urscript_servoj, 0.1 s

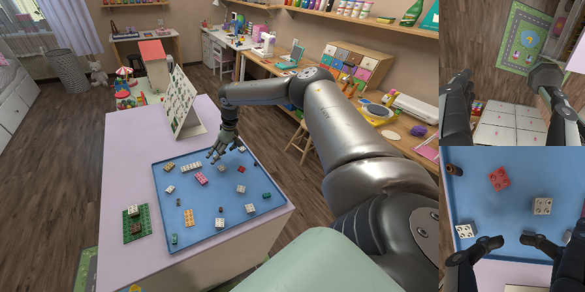R joints 98 40 -125 67 -63 17 24, 620 -393 59, 0 1 -100, -8 100 1, 23, tips 0 -21 129, 23 103 129, 0 20 130, -23 98 133. L joints -7 139 -13 100 -57 44 -159, 421 557 331, 0 0 -100, 0 -100 0, 126, tips 0 76 145, 23 -74 147, 0 -74 147, -23 -74 147. Torso joints 723. Base. Head -32 43. Camera 125 -42 674, 62 -38 -69, -52 -85 0
servoj([1.7023, 0.7052, -2.1800, 1.1711, -1.1051, 0.2945, 0.4227]) # right
rq_move(208) # right
set_thumb([0.000, -0.021, 0.129]) # right
set_index([0.023, 0.103, 0.129]) # right
set_middle([0.000, 0.020, 0.130]) # right
set_ring([-0.023, 0.098, 0.133]) # right
servoj([-0.1257, 2.4227, -0.2228, 1.7397, -1.0015, 0.7639, -2.7830]) # left
rq_move(0) # left
set_thumb([0.000, 0.076, 0.145]) # left
set_index([0.023, -0.074, 0.147]) # left
set_middle([0.000, -0.074, 0.147]) # left
set_ring([-0.023, -0.074, 0.147]) # left
set_torso([0.723])
set_base([0.000, 0.000, 0.0000])
set_head([-0.5500, 0.7586])

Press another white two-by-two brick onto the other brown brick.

servoj([1.6471, 0.7187, -2.1627, 0.9812, -1.1249, 0.3417, 0.2234]) # right
rq_move(209) # right
set_thumb([0.000, -0.021, 0.128]) # right
set_index([0.023, 0.102, 0.129]) # right
set_ring([-0.023, 0.103, 0.128]) # right
servoj([-0.1264, 2.4231, -0.2225, 1.7388, -1.0017, 0.7644, -2.7835]) # left
set_base([0.000, 0.000, -0.0004])
